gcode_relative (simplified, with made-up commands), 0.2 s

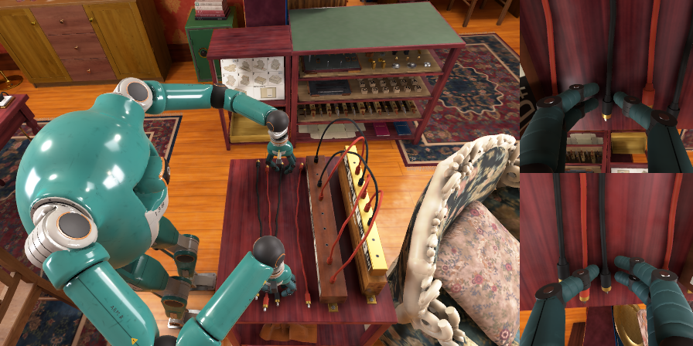R 486 -225 17, 6 0 -100, 100 5 6, 20, tips 0 -18 145, 12 19 146, -12 19 146. L 510 230 17, 5 1 -100, -99 12 -5, 19, tips 0 18 145, 12 -18 146, -12 -18 147. Base. Camera 500 -535 888, -6 65 -76, 100 2 -6

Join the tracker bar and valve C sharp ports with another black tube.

T1 G91 G1 X0.0 Y-0.3 Z-0.7 A0.0 B0.0 C0.0 S20.7
T2 G91 G1 X0.0 Y0.0 Z0.0 A0.0 B0.0 C-0.2 S20.1
